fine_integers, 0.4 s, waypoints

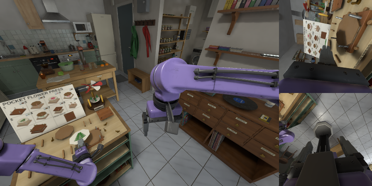R 340 -114 1227, 0 0 -100, 0 -100 0, 94. L 492 294 964, 86 48 -19, -17 -9 -98, 1. Camera 137 -12 1537, 81 -11 -57, -14 -99 0
33951,-11394,122700,31411,16,22,9400,49209,29418,96422,-15699,9313,-7609,87

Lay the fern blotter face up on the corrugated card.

33939,-11361,122697,31420,-56,11,9400,51915,24162,95022,-15484,9158,-7736,0
